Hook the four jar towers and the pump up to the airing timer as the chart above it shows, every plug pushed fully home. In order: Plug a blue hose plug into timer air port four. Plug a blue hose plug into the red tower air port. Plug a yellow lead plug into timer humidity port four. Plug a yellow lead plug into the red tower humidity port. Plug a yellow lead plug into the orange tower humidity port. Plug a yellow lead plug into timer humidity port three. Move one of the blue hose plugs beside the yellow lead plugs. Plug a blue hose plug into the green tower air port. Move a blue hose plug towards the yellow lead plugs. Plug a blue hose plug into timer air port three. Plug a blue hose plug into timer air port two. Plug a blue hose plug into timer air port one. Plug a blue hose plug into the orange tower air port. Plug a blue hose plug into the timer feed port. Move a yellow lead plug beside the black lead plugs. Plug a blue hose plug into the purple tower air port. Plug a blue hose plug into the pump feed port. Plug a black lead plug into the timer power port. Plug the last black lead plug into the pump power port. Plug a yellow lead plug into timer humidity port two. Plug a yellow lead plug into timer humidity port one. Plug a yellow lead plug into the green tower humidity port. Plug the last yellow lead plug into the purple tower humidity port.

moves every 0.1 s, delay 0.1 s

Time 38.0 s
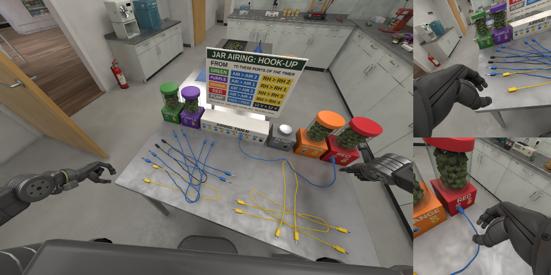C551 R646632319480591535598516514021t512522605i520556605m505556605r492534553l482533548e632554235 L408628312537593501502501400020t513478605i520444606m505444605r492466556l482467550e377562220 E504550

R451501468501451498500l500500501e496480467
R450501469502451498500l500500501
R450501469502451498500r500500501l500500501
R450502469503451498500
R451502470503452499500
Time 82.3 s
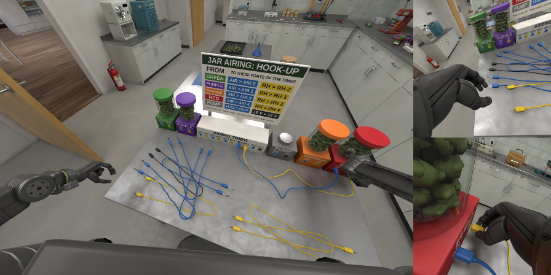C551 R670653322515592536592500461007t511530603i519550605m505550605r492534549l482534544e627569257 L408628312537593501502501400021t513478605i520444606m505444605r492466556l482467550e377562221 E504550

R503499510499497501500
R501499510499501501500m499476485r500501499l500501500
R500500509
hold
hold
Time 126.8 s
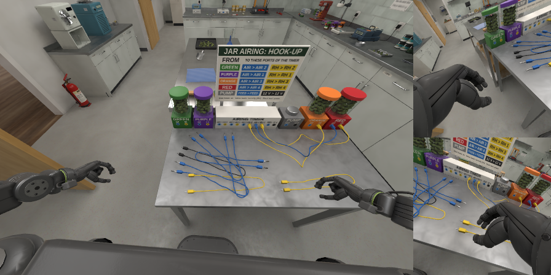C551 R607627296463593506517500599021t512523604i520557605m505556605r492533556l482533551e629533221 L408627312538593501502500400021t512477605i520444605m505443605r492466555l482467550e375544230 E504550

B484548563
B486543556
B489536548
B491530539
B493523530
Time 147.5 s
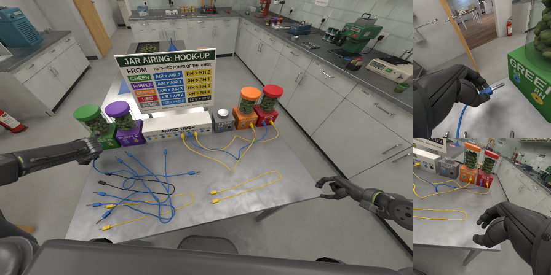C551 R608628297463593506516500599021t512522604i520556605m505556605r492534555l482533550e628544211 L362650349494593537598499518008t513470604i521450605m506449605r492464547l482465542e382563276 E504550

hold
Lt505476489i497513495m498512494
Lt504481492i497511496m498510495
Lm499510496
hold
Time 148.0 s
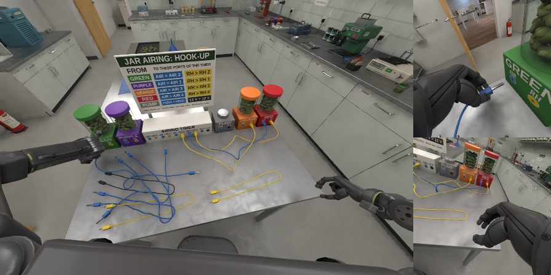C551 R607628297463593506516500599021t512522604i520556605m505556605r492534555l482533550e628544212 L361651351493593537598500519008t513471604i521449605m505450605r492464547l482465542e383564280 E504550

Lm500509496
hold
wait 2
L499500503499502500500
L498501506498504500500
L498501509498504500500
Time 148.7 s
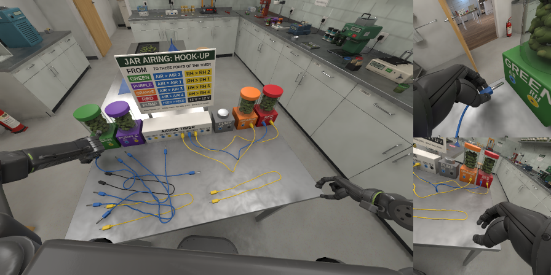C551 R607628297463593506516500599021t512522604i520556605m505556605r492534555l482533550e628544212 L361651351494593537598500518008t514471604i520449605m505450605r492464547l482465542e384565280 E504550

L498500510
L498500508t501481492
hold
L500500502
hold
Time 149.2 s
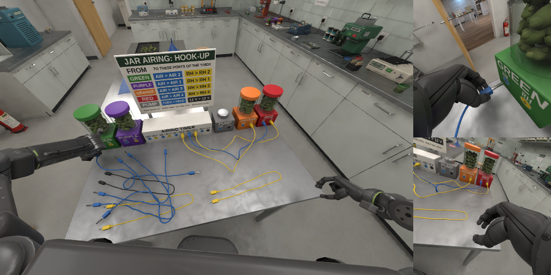C551 R607628297463593506516500599021t512522604i520556605m505556605r492534555l482533550e628544211 L360652355495593535599500515008t513471604i520450605m505450605r492464547l482465542e385566282 E504550

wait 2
L499499501
L499498502
L498498504
L499499505
L498499507
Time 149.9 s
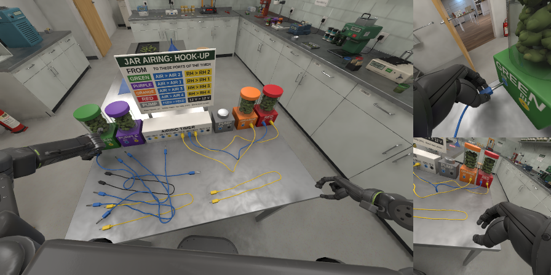C551 R607628297463593506516500599021t512522604i520556605m505556605r492534555l482533550e628544211 L360652356495593536599500515008t513471604i520450605m505450605r492464547l482465542e386566283 E504550

L498500509
L498499511
L498499511
L499499508
L500499506t502478491i498512495m499510496
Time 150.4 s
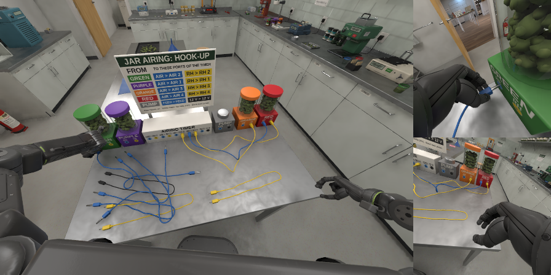C551 R607628297463593506516500599021t512522604i520556605m505556605r492534555l482533550e628544212 L359652359495593535599500515008t513471604i520450605m505450605r492464547l482465542e388567286 E504550

Lt503475489i498513494m499511495
Lt504472487i497515494m499512494
Lm500512494
hold
L501500503500500500500t506468483i499517492m500515492
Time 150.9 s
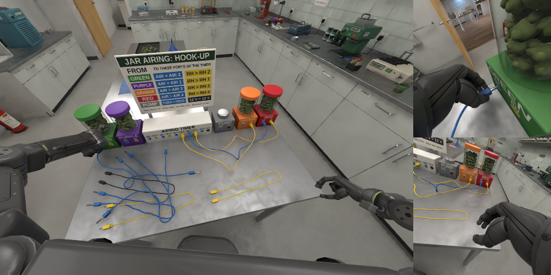C551 R607628297463593506516500599021t512522604i520556605m505556605r492534555l482533550e628544212 L359652360495593535599500515008t511471604i518450605m504450605r492464547l482465542e388568287 E504550

L502499504500497500500t508459473i498523488m499520488
L503499506501495500500t508458471i496524487m499521487
L502500507504497500500t508457470i494524487
L501501506506502501500e501500502
L499501507504506500500
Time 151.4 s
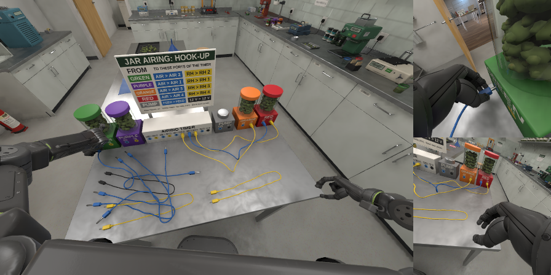C551 R607628297463593506516500599021t512522604i520556605m505556605r492534555l482533550e628544212 L359652361493593535598500518007t512470604i520450605m505450604r492464547l482465542e390568289 E504550

L498499508499507500500
L499498510495502499500
L501497512494497499500
L503499513498493499500t509456469i495523488
L503501514503493500500
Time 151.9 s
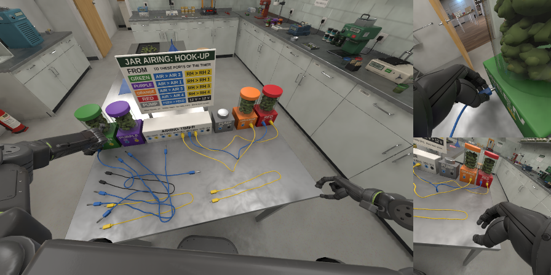C551 R607628297463593507516500599021t512522604i520556605m505556605r492534555l482533550e628544213 L358651363494594534599500516007t511471604i520451605m506451604r492464547l482465542e391568291 E504550

L502502515507497501500
L500503514508502501500
L499501511504506500500
L499500511500507500500
L500500511498504499500
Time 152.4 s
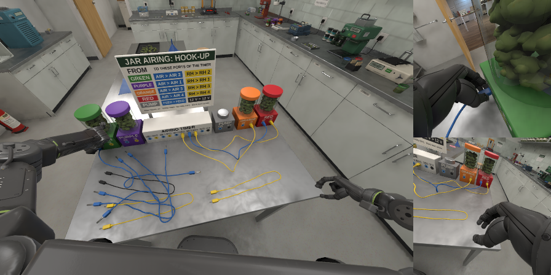C551 R607628297463593507516500599021t512522604i520556605m505556605r492534555l482533550e628544213 L358652366492592539598500520007t510470604i520451605m506450604r492464547l482465542e392569292 E504550

L501500512499500499500
hold
hold
L502500511501500500500
hold
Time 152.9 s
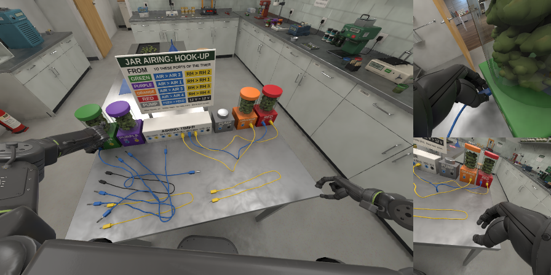C550 R607628298463593507516499599021t512522604i520556605m505556605r492534555l482533550e627544213 L358652366493593537598500519007t510471604i519451605m506451604r492464547l482465542e393570294 E504550

hold
hold
L500500505t507464480i497517492m498517491
L499500501t502486496i499506498m499506498
L499500500t500501500i500499500m500499500
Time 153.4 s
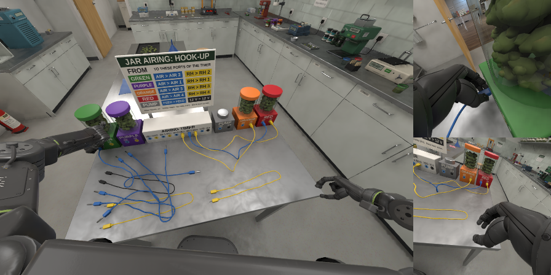C550 R607628298463593507516499599021t512522604i520556605m505556605r492534555l482533550e628544213 L358651366493593536598500520007t510471604i519451605m506450604r492464547l482465542e393570294 E504550

L500498499t501501500
L501490496t501501499i501498500m500498500
L502479491t501501500i501498500m500498500
L504465480t501506500i501495500m500495500r500501501l500501501e476473474
L506456466t502506500i500495500m500495500r500502503
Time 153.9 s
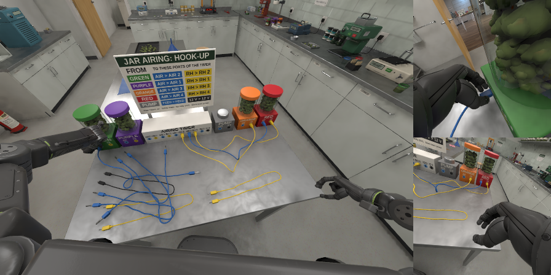C551 R607628297463593506516500599021t512522604i520556605m505556605r492534555l482533550e628544211 L358648363493593537598500519013t510474604i520448605m506447605r492464547l482465542e390567289 E504550

L508455451t502504500i500497500m500497500r500502505l500501503
L509460439500499500500t502500500r500500504l500501503
L510472431500498500500r500500503l501501505
L510482430
L509491438500497499500r500500502l500500502
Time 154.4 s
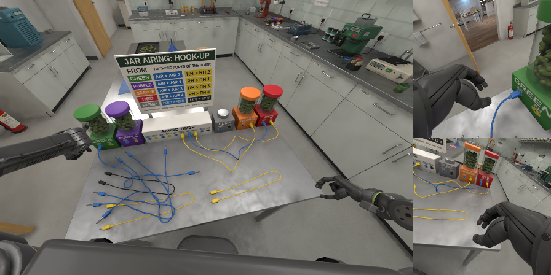C551 R607628297463593506516500599021t512522604i520556605m505556605r492534555l482533550e628544212 L361633343492592538598500520021t512478604i520444605m506443605r492466552l482467547e378557269 E504550

L507496450l500500502
L505499467r500500502
hold
hold
Lr500500501
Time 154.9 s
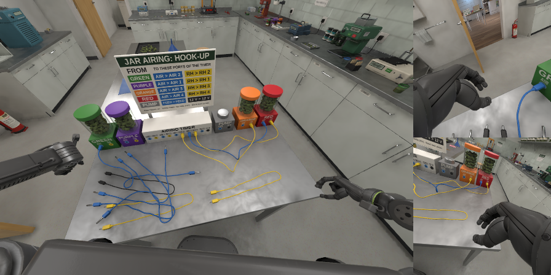C551 R607628297463593506516500599021t512522604i520556605m505556605r492534555l482533550e628544212 L363632328492592538598500522021t512477604i520444605m506443605r492466555l482467550e374555253 E504550

hold
hold
hold
B501495500
B501486500
B502475500
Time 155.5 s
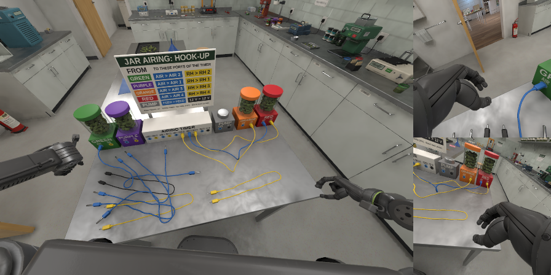C551 R608628297463593506516500599021t512522604i520556605m505556605r492534555l482533550e628544212 L363632328492592537598499522021t512477604i520444605m506443605r492466556l482467550e374555253 E504550

B503465500
B505456500
B505448500
B506442500
B506437501
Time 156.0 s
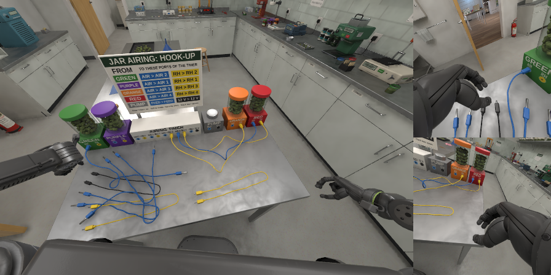C551 R608628297463593506517500599021t512522604i520556605m505556605r492534555l482533550e628544212 L364632328492592537598500522021t512477604i520444605m506443605r492466556l482467550e374555253 E504550

B506434501
B506432500
B507433500
B507435500
B506438500
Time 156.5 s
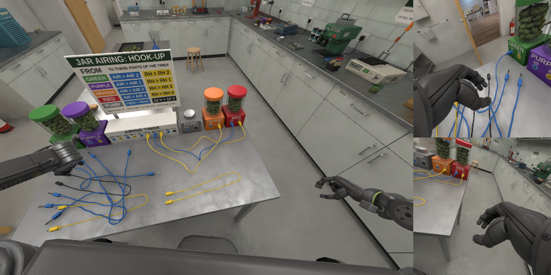C551 R607628297463593506516500599021t512522604i520556605m505556605r492534555l482533550e628544212 L363632328492592537598500522021t512477604i520444605m506443605r492466556l482467550e373555253 E504550

B505443500
B504451501
B504459501
B503468500
B502478500
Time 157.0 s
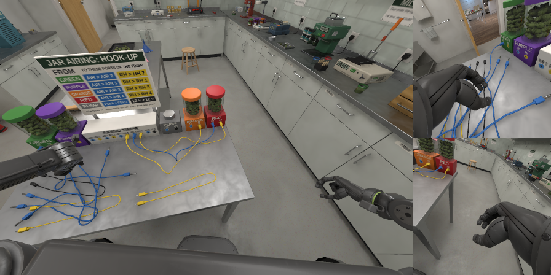C551 R607628297462592506516500599021t512522604i520556605m505556605r492534555l482533550e626544212 L363631327492592537598500522021t512477604i520444605m506443605r492466556l482467550e372555253 E504550

B501489500
hold
hold
hold
hold
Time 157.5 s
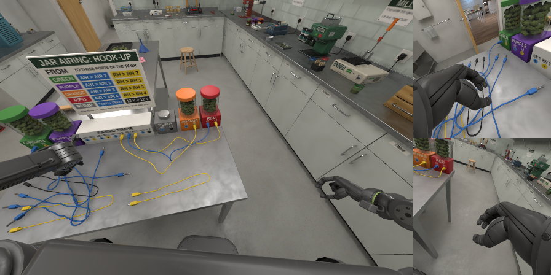C551 R607628297463593506516500599021t512522604i520556605m505556605r492534555l482533550e628544212 L363632327492592537598500522021t512477604i520444605m506443605r492466556l482467550e374555253 E504550

hold
hold
hold
hold
L499500501
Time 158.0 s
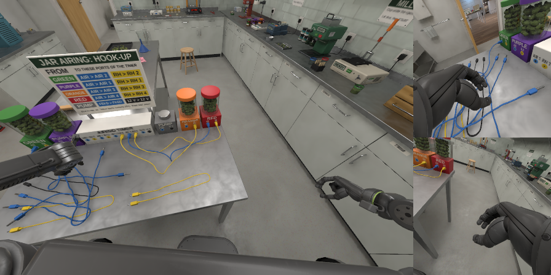C551 R607628297463593506516500599021t512522604i520556605m505556605r492534555l482533550e627544212 L363632327492592537598500522021t512477604i520444605m506443605r492466556l482467550e373555253 E504550

L498501510
L497502523
L494504541500499500500
L491508555
L490516561499499500500
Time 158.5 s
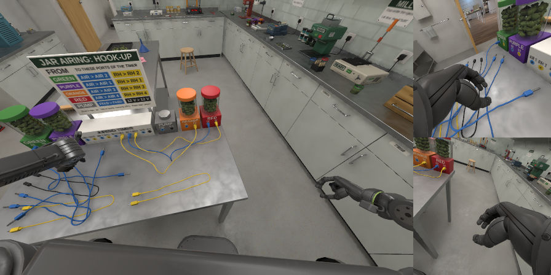C551 R607628297463593506516500599021t512522604i520556605m505556605r492534555l482533550e628544212 L362633334492592537598500522021t512477604i520444605m506443605r492466556l482467550e375556258 E504550

L491525558
L493530545
L496530530
L498521515501500501500
L499511506
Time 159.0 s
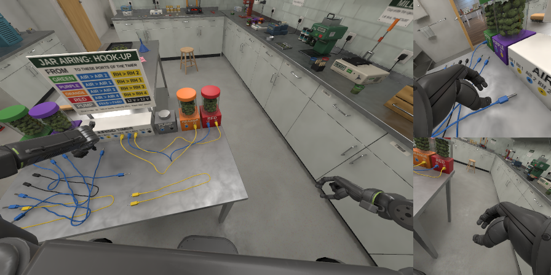C551 R607628297463593506516500599021t512522604i520556605m505556605r492534555l482533550e628544211 L359642354492593536597499523021t512477604i520444605m506443605r492466556l482467550e383562279 E504550

hold
hold
hold
L498512503500502500500e506503509
L497523507500504500500
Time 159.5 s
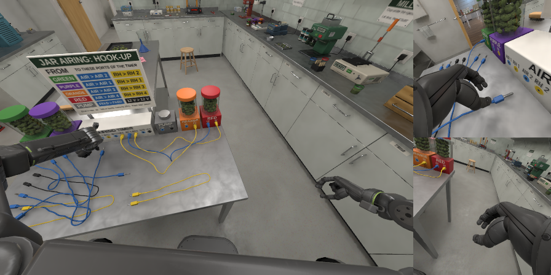C551 R607628297463593506516500599021t512522604i520556605m505556605r492534555l482533550e628544212 L359645356491593536597500523021t512477604i520444605m506443605r492466556l482467550e384564282 E504550

L497531511500505500500
L497533512500505500500
L498531511
L498527509t500498500i500501500m499502500
L499518506t500496500i500504500m499504500
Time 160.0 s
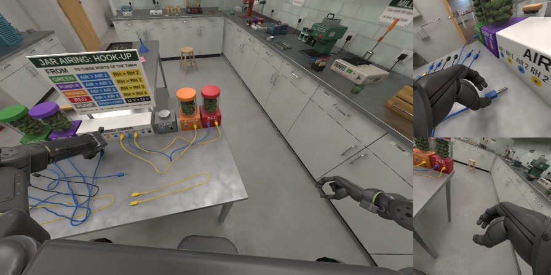C551 R607628297463593506516500599021t512522604i520556605m505556605r492534555l482533550e628544211 L358656360494593536598500518021t512477604i520444605m506443605r492466556l482467550e390569288 E504550

L499510503
Lt500496500i500504500m500503501
Lt500497500i500504500m500503501
Lt500496500i500504500
Lt500501500i500499500m500503501
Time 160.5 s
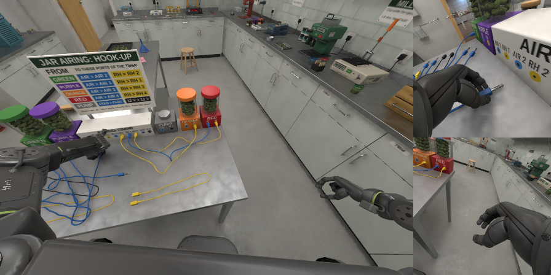C551 R607628297463593506516500599021t512522604i520556605m505556605r492534555l482533550e627544212 L357660362493593537598500517013t512473604i520448605m505447604r492466556l482467550e393573291 E504550

Lt500499500i500501500m500499501
Lt501488496i499506498m500503499r500500499l500500499
Lt503476491i498511496m499507497r500500497l500500498
Lt504471486i497514494m499512495l501500498
Lt504473487l501500498
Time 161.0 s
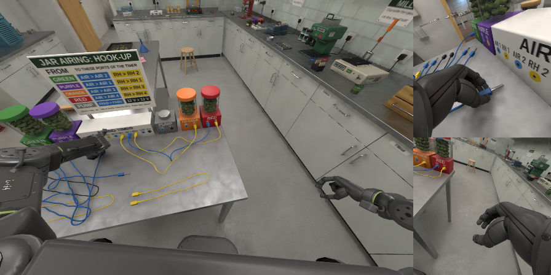C551 R607628297463593506516500599021t512522604i520556605m505556605r492534555l482533550e627544212 L357660362493593537598500517009t512471604i520450605m505449604r492466554l482467549e393574291 E504550

Li498515494r500500498l501500498
Lt504475488r500500498l500500498
L501500499r500500498l500500498
L503489499
L506476497500502500500r500500498l500500498
